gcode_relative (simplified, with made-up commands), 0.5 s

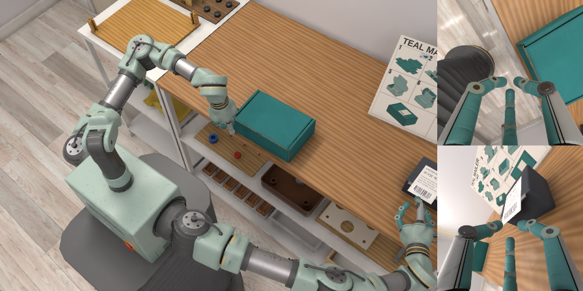R 562 -625 72, 89 42 -17, -15 -8 -99, 30, tips 0 -23 146, 20 12 146, -20 12 147. L 441 -7 134, 14 0 -99, 99 0 14, 15, tips 0 16 147, 13 -8 147, -14 -8 146. Base. Camera -184 -657 1346, 37 43 -83, 63 -77 -12

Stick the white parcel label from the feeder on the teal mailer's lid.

T1 G91 G1 X0.3 Y0.2 Z0.7 A0.0 B0.0 C0.0 S30.0
T2 G91 G1 X0.4 Y1.0 Z-0.2 A0.0 B0.0 C0.0 S15.6
